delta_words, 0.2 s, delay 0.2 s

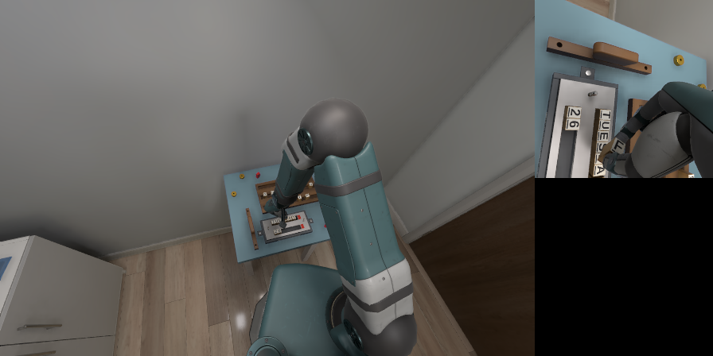R 60 806 356, 48 88 -3, -79 44 42, 4, tips 15 33 124, 16 61 125, 7 45 63. Base. Head 14 56. Camera 899, 0 83 56, 100 0 0

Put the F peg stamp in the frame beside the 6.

R right 9 down 1 near 28 tipaway 9 cw 40 tipleft 19 close 4t502516495i502485495m500500500
